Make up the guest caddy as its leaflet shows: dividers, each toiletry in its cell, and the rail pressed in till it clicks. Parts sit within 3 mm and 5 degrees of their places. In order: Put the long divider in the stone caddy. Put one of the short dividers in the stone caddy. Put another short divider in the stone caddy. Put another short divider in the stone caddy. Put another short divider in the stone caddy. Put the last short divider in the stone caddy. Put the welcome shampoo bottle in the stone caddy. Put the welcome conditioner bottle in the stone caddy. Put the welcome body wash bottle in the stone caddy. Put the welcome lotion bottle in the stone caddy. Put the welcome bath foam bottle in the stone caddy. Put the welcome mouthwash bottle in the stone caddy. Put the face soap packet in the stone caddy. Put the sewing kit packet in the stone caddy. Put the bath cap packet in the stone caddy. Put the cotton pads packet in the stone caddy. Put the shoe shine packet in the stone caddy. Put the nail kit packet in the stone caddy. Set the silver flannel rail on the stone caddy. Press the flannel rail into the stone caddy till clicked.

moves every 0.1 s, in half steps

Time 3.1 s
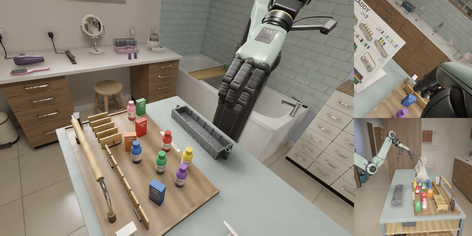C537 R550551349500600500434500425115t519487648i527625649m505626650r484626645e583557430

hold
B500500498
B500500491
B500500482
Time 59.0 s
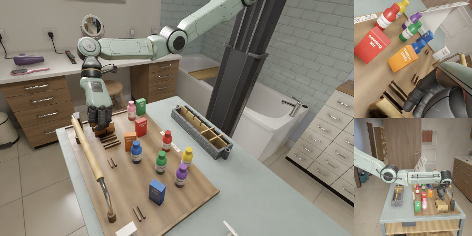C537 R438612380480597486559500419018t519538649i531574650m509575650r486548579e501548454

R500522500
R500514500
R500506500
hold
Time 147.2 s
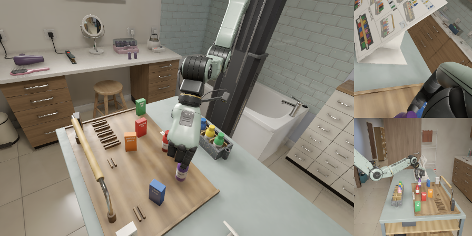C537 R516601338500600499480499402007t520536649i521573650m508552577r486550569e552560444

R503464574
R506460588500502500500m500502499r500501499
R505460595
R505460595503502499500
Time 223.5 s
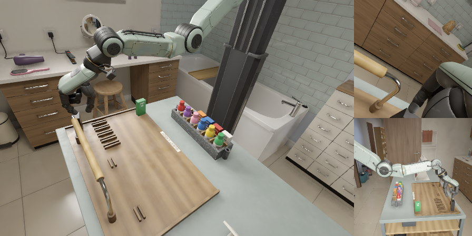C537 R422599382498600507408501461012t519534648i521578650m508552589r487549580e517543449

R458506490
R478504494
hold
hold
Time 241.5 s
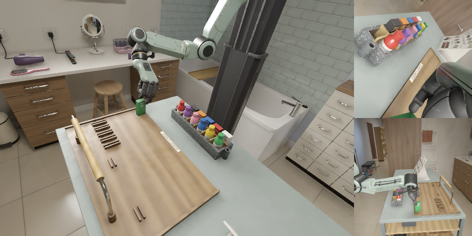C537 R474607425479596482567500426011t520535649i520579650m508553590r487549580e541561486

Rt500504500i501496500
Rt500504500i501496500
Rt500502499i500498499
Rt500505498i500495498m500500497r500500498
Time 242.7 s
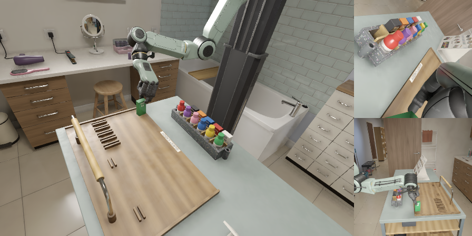C537 R474607425479596482567500425006t520539648i521575649m508553581r487549572e541561486

R503460499500510500500
R506448496500520500500m500501497r500501497
R512444492500526500500
R517456488500526500500
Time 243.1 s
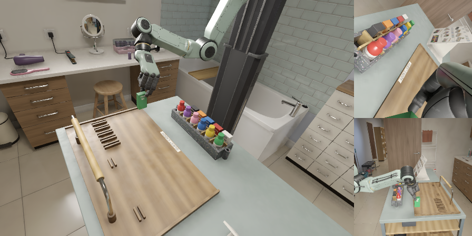C537 R475596424477596485555500417006t520539648i521575649m508554577r486551568e545563487

R520472485500524500500m500501499r500501499
R527484484499522502500
R533492486499524502500
R539496487500528500500
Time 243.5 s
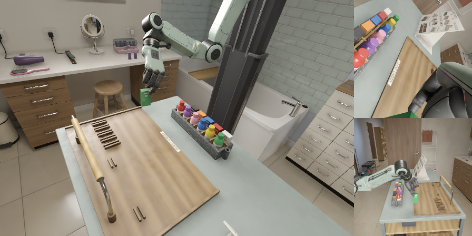C537 R481592421474596489538500408007t520539648i521575649m508555576r486551567e553565488

R542496491500530500500
R538494498500530500500
R536492503500530500500
R536488508499532502500
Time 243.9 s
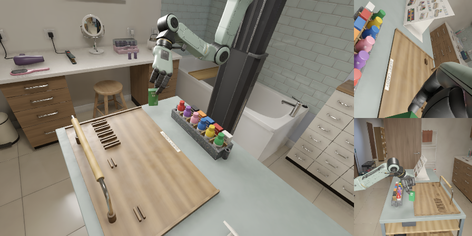C537 R490591421472596496515501401007t520539648i521575649m508555576r486552567e564568492

R539482511501534503500
R538478513502534501500
R535476514500536500500
R535476516500536500500
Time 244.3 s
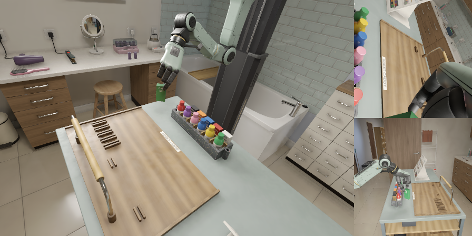C537 R498586424472596504488501401007t520539648i521575649m508555576r486552567e574569498

R536476517500536500500
R539476516500536500500
R539476516500536500500
R541478512502534501500
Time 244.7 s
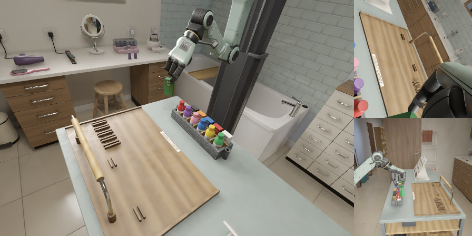C537 R506581427474596511464501407007t520539648i521575649m508555576r486552567e581569503

R543484507502532501500
R543492502500530500500
R542498495500528500500
R545508488500528500500
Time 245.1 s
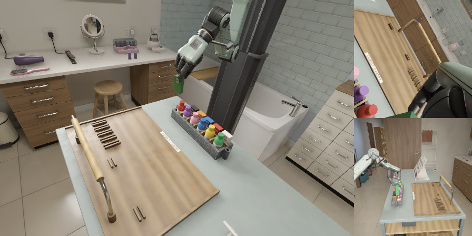C537 R515578429477596517442500419007t520539648i521575649m508555576r486552567e581568507

R546520481500528500500
R541536477500530500500
R536548475500530500500
R524548480500524500500
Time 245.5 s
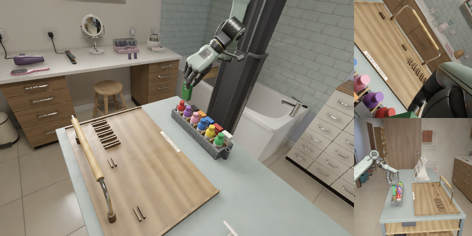C537 R525584425480596522425500434007t520539648i521575649m508555576r486552567e579568508

R511542490500516500500
R503524497501508498500
hold
hold
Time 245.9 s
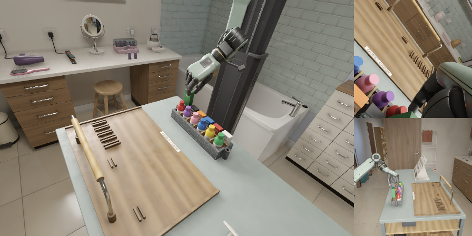C537 R528591423483595525418500443007t520539648i521575649m508555576r486552567e579568507

R503510503499504502500
R503520508498508504500
R502520505
R500516500499502502500t502509497
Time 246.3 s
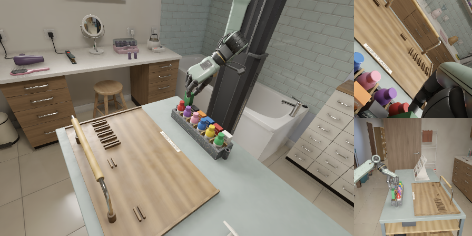C537 R528595424483595524416499446007t520539648i521575649m508555576r486552567e579568509

R498512495
R500510491
R501512494
R501518498
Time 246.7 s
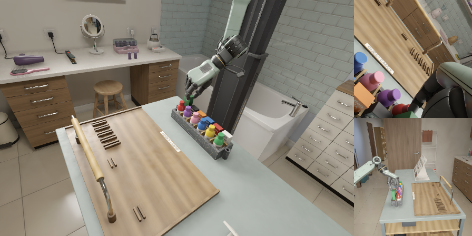C537 R528597423482595524416498446007t520539648i521575649m508555576r486552567e579568509

R501526503
R500530504
R500530504
R501528503
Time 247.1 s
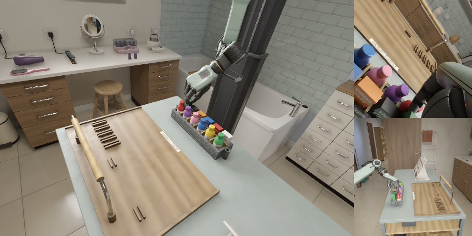C537 R528603423482595525416498446007t520539648i521575649m508555576r486552567e579568511

R502524501
R500516500
R500506500
hold
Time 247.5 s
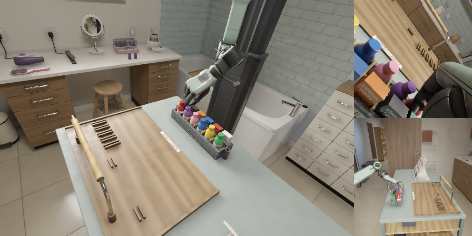C537 R528607423482595524416498446007t520539648i521575649m508555576r486552567e579568512

hold
R500502500t501506499i501494499
Rt500502500i500498500
Rt500499500i500501500
R502502501
hold
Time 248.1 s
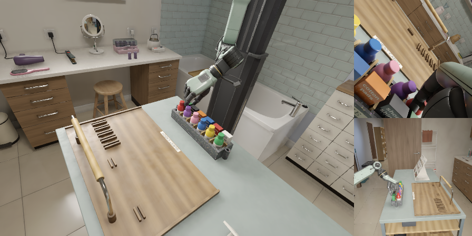C537 R528608423482595524416498446009t520538648i521577650m508555576r486552567e579568512

hold
hold
R500478500
R500458500
R500454500
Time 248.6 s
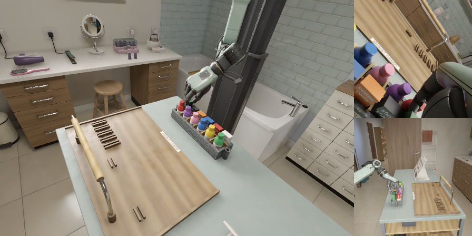C537 R528603424482595524416498446009t520537648i521577650m508555576r486552567e579568511

R500460500
R500476500
hold
hold
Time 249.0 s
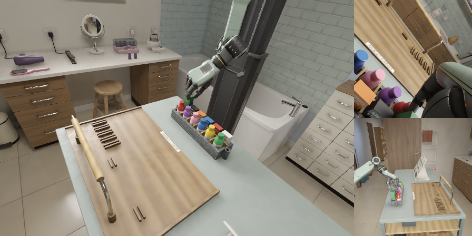C537 R528597424482595524416498446009t520537648i521577650m508555576r486552567e579568510

Ri500499499
Ri500500499
Rt500495502i500507502m500498505r500499501
Rt499480504i499521504m499497525r500494515
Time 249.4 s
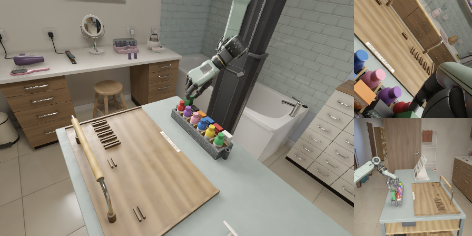C537 R528598424482595524416498446010t520537648i521577649m508554576r486551567e579568510

Rt499463502i503533502m498518558r499503551
Rt500458498i502536498m497559566r497542574
Rt501469495i505526496m498572544r499576559
Ri505514497
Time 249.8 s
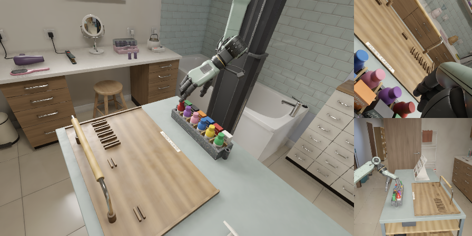C537 R528598424482595524416498446100t520493649i523621650m505602649r486586644e579568510

Rm500523501r498537502
Rt500498500r499515498
Rm500503500
Ri500503499
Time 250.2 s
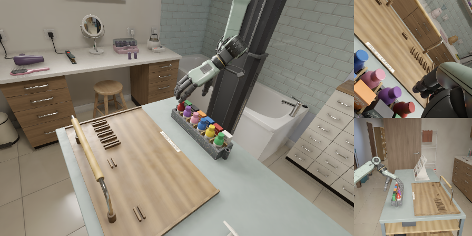C537 R528598424482595524416498446115t520487647i527623650m505625650r484626646e579568510

hold
R497500497t500506501i500499500m500499500r500498500
R487496485498500499500t500510501i500495500m500495500r500495500
R474490470t500512501i500492500m500492500r500492500
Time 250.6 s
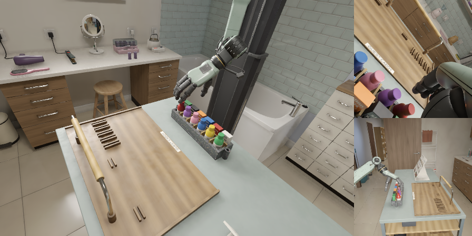C537 R527597422483596524416498446110t520493648i527618651m505624650r484624646e579568508

R456488451496498500500t499511500i500493499m500490500r500490500
R442488434493498501500t499511500m500489500r500489500
R437488427493498501500t500511500i500495499m500489500r500489500
R435486426493498501500t500511500i500493500m500489500r500490500
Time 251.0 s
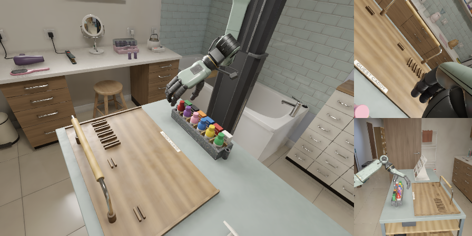C537 R516595409482596520416496445084t519507649i527610650m505610650r484610646e575569494

R435484426491498500500t500511500i500491500m500489500r500490500
R435484426489498499500t500511500i500490500m500489500r500489500
R435486426488498501500t500510500i500489500m500489500r500489500
R435486426488498501500t500508500i500489500m500489500r500489500
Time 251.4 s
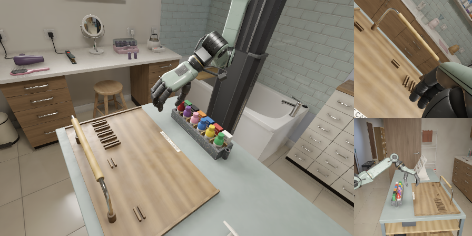C537 R501592392483598514417493445058t519520649i527598650m505596650r484597646e567566478

R435484426488498501500t500508500i500489500m500489500r500489500
R435482426487498500500t500507500i500489500m500494500r500494500
R437478425487496500500t500502500i500494500m500495500r500495500
R437476427487496500500t500502500i500495500m500496500r500496500
